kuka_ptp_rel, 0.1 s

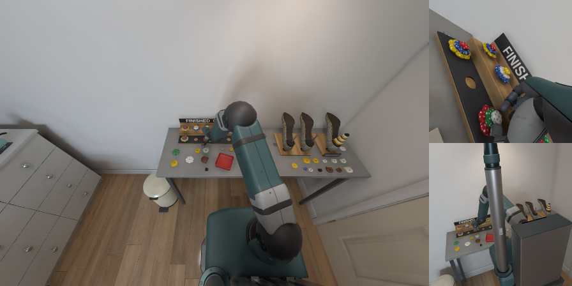R joints -20 54 99 -23 -11, 662 231 28, 25 -3 -97, 85 48 21, 14, tips 17 27 106, 17 68 108, 7 44 69. Torso joints 657. Base. Camera 15 174 802, 61 1 -79, 1 -100 0

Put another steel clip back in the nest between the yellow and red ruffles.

GRIP(14.1)
